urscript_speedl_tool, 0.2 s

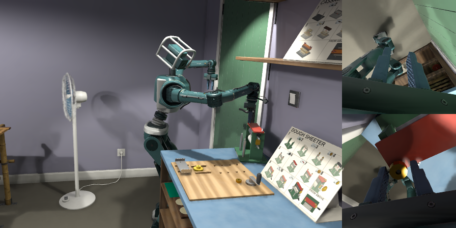R 516 419 1698, -1 100 -1, -32 -1 -95, 37. L 342 312 2330, 0 100 0, 82 1 -57, 27. Base. Camera 630, 1 23 97, 100 -4 0

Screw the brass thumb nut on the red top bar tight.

speedl(in_tool([-0.001, -0.001, 0.004, 0.00, 0.00, 0.01]), a=5) # right
rq_move(228) # right
speedl(in_tool([0.000, 0.000, 0.000, 0.00, 0.00, 0.00]), a=5) # left
rq_move(194) # left
set_base([0.000, 0.000, 0.00])
